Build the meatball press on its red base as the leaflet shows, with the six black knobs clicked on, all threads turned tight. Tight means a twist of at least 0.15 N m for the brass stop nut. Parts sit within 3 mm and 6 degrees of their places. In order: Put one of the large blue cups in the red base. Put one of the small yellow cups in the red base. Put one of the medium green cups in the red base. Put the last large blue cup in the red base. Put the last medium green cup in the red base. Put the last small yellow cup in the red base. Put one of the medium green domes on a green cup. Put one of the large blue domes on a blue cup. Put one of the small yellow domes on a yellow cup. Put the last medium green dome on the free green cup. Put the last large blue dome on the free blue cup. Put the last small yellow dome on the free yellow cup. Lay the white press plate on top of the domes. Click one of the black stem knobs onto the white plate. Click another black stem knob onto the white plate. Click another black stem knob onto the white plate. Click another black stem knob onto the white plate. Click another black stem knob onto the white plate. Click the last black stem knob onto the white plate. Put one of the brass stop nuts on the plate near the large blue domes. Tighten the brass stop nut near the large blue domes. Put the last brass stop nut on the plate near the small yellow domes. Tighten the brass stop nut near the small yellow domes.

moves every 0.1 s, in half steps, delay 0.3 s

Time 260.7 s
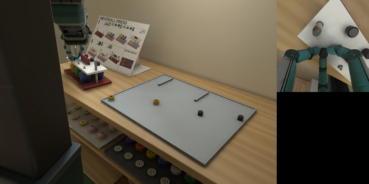C528 R420594518498600501581502441019t500483651i516509651m485509652e449545443

R503448500t500498501i500500501
R515440495500504500500t500498501i501500501
R534450487498508499500t500497501i502501501m498501501
R562464477498514499500t500498500
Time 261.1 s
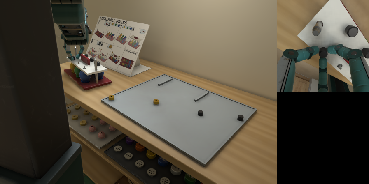C528 R420591518498600501581502441023t500480652i518510651m483510652e449544443

R585474468497520500500
R599486461497524500500
R602494458498524499500
R602498455498526499500
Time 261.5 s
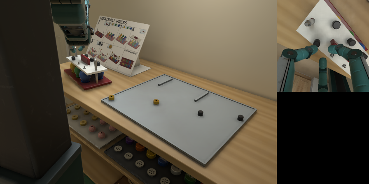C528 R429581515499600502576502435028t500478652i519511652m481511653e454549441

R602498455497526500500
R600500454497526500500
R599502453497524500500
R597506449498524499500
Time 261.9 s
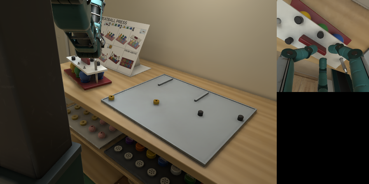C528 R451579506498600501563502422028t500477652i520511652m481511653e464558435

R594508446498526499500
R589512442498526499500
R589516439498526499500
R589520436498526499500
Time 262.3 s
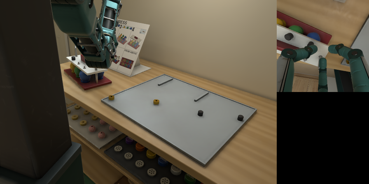C528 R471580495498600501548502412028t500477652i520511652m481511653e474565427

R587520438498526499500
R586520437498526499500
R586520437498526499500
R586520437498526499500
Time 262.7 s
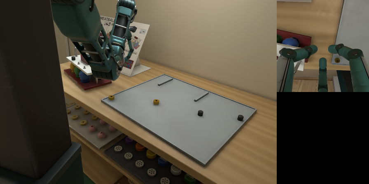C528 R490583482499600501530502405028t500477652i520511652m481511653e481571417

R586518437498524499500
R586518437498524499500
R586520437498526499500
R586520437498526499500
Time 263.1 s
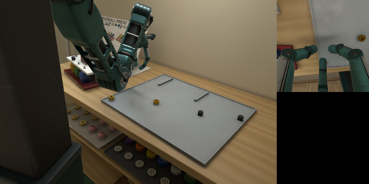C528 R508588469499600501511501401028t500477652i520511652m481511653e487575408

R584520435498526499500
R584520435498526499500
R586520437498526499500
R586520437498526499500
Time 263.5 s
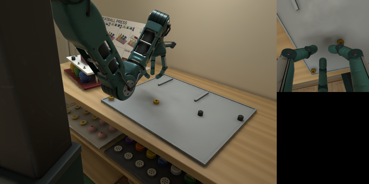C528 R527592455499600501492501400028t500477652i520511652m481511653e492577400

R586518437501526498500
R584518435501526498500
R584520435498526499500
R583522437498524499500
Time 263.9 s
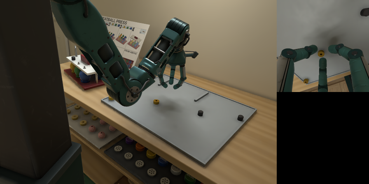C528 R545596442499600500473500404028t500477652i520511652m481511653e497577393

R578524443498524499500
R558526457498518499500
R536526473498510499500
R516518487500504497500
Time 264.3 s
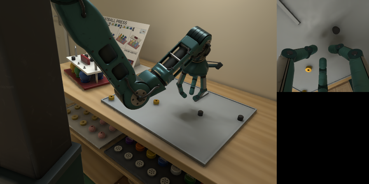C528 R562600428499600501456500410028t500477652i520511652m481511653e504575388

hold
hold
R497500500500500500500
R498502499
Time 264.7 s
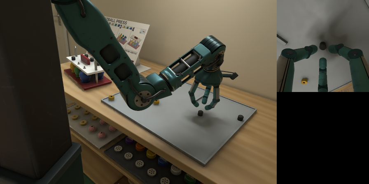C528 R570605423500600500450500413028t500477652i520511652m481511653e505575386

R497518500
R497536500
R496542502
R499534502
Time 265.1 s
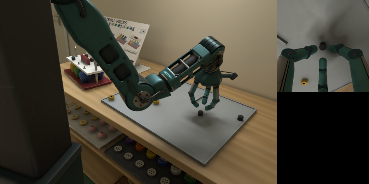C528 R569605423500600500450500413028t500477652i520511652m481511653e504575386

R499520502
R500508500
hold
Rt500503500i498499500m503498500
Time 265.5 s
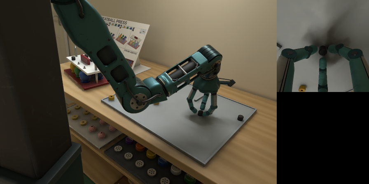C528 R569613423500600500450500413028t500477652i520511652m481511653e502576386

Rt500505500i496498500m505497500
hold
Rt500505500i496498500m505497500
Rt500505500i496498500m505497500
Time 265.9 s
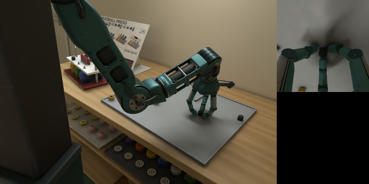C528 R569613423500600500450500413025t500479652i519511652m482510653e502576385

Rt500502500i496498500m503498500
Rt500505497i493496496m508495495
Rt500515491i481489487m520488486
R500500500t500525485i471483477m530482475
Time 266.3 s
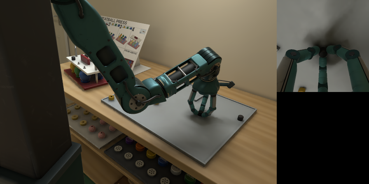C528 R569613424500600500450500413017t500484653i515509653m486508654e502576385

Rt500526484i469482475m532481473
Ri469482476m531482474
hold
hold
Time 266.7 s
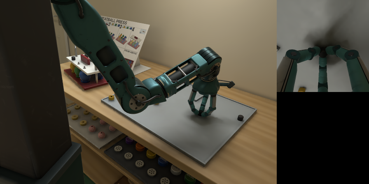C528 R569613423500600500450500413013t500485652i514508651m488507652e502576385

R500476500
R496454502
R484440510500496500500
R465442523500490500500
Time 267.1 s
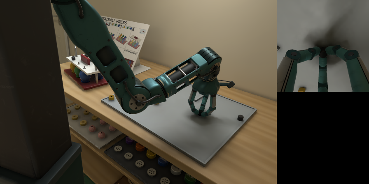C528 R569613423500600500450500413013t500485651i514508651m488507652e502576386

R439450537500484500500
R419460549500480500500
R408468555500476500500
R406472557502474501500
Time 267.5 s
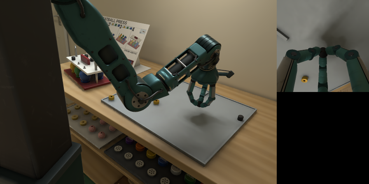C528 R564601427501600500454501411013t500485651i514508651m488507652e502576388

R405474558500474503500
R405474558500476503500
R406474557502476501500
R405476555502474501500
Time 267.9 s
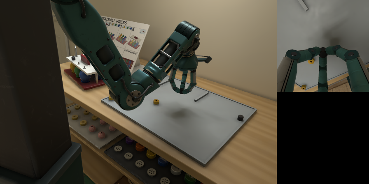C528 R544594438501600501470501405013t500485651i514508651m488507652e495578393

R405476555502474501500
R406476557502476501500
R405476558503476500500
R405476558503474500500
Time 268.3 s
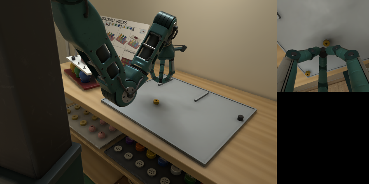C528 R524589450501600501488502401013t500485651i514508651m488507652e489578399

R404476557502474501500
R404478557502474501500
R405478555503474503500
R403476554503474503500
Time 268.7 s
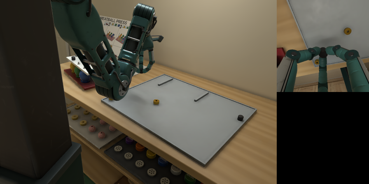C528 R504584462501600503507503400013t500485651i514508651m488507652e483576407

R405474553502474501500
R405472553502474501500
R405470550500472500500
R401472547500472500500
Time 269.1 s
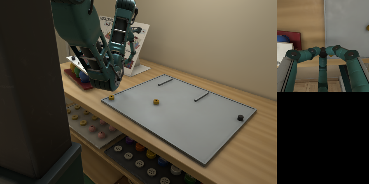C528 R484579474500600504525504403012t500485651i514508651m488507652e476573416

R400484543497470500500
R399500537497468500500
R404524529497466500500
R415546519497468500500
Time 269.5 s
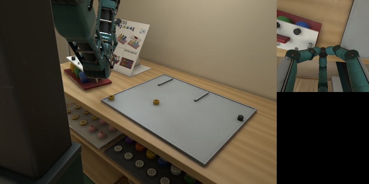C528 R463573484500600503544503410012t500485651i514508651m488507652e467566426

R441554510497478500500
R468548504500488500500
R490528499
R498510499
